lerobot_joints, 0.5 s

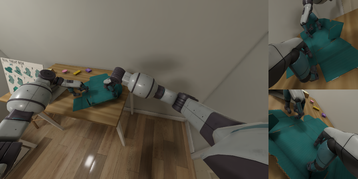R joints 69 32 -49 103 35 -74 33, 761 -57 21, -1 4 -100, 95 32 0, 47, tips 21 12 153, 21 104 154, 8 54 93. L joints 80 26 -41 59 91 -84 -76, 844 165 12, 1 -14 -99, 3 99 -14, 19, tips 24 -31 134, 25 -86 135, 8 -54 93. Torso joints 448. Base. Head -24 46. Camera 200 -33 586, 64 -28 -72, -40 -91 0
{"right_j1.pos": 68.9, "right_j2.pos": 31.7, "right_j3.pos": -49.3, "right_j4.pos": 102.9, "right_j5.pos": 35.0, "right_j6.pos": -73.8, "right_j7.pos": 33.4, "right_grip.pos": 39, "right_thumb_x.pos": 20.5, "right_thumb_y.pos": 12.3, "right_thumb_z.pos": 152.7, "right_index_x.pos": 21.0, "right_index_y.pos": 104.3, "right_index_z.pos": 154.2, "right_middle_x.pos": 8.5, "right_middle_y.pos": 54.3, "right_middle_z.pos": 92.9, "left_j1.pos": 80.1, "left_j2.pos": 26.5, "left_j3.pos": -40.8, "left_j4.pos": 58.8, "left_j5.pos": 90.5, "left_j6.pos": -84.0, "left_j7.pos": -76.0, "left_grip.pos": 16, "left_thumb_x.pos": 24.2, "left_thumb_y.pos": -30.7, "left_thumb_z.pos": 133.6, "left_index_x.pos": 25.3, "left_index_y.pos": -86.1, "left_index_z.pos": 135.2, "left_middle_x.pos": 8.5, "left_middle_y.pos": -54.3, "left_middle_z.pos": 92.8, "t1.pos": 447.7, "forward.pos": 0.0, "left.pos": 0.0, "turn_left.pos": 0.0, "pan.pos": -23.9, "tilt.pos": 46.0}

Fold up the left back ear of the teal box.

{"right_j1.pos": 68.6, "right_j2.pos": 31.1, "right_j3.pos": -50.2, "right_j4.pos": 100.6, "right_j5.pos": 35.4, "right_j6.pos": -73.6, "right_j7.pos": 32.3, "right_grip.pos": 41, "right_thumb_x.pos": 18.5, "right_thumb_y.pos": 12.9, "right_thumb_z.pos": 152.8, "right_index_x.pos": 21.5, "right_index_y.pos": 110.9, "right_index_z.pos": 154.6, "right_middle_x.pos": 8.4, "right_middle_y.pos": 54.3, "right_middle_z.pos": 92.6, "left_j1.pos": 80.1, "left_j2.pos": 25.1, "left_j3.pos": -41.1, "left_j4.pos": 57.0, "left_j5.pos": 89.7, "left_j6.pos": -83.2, "left_j7.pos": -76.9, "left_grip.pos": 17, "left_thumb_x.pos": 24.3, "left_thumb_y.pos": -29.8, "left_thumb_z.pos": 133.2, "left_index_x.pos": 25.1, "left_index_y.pos": -86.6, "left_index_z.pos": 135.2, "left_middle_x.pos": 8.5, "left_middle_y.pos": -54.3, "left_middle_z.pos": 93.2, "t1.pos": 446.6, "forward.pos": 0.0, "left.pos": 0.0, "turn_left.pos": 0.0, "pan.pos": -23.9, "tilt.pos": 46.0}
